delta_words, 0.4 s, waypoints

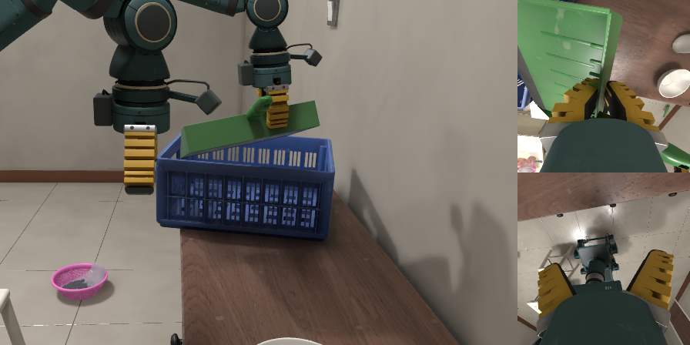R -139 230 644, 0 100 0, 15 0 -99, 87. L 39 209 921, 12 99 0, 26 -4 -97, 1. Camera 522, 2 32 95, 100 -6 0

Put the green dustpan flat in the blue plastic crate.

R right 0 L left 24 away 73 tipaway 4 cw 25 tipright 2 close 1
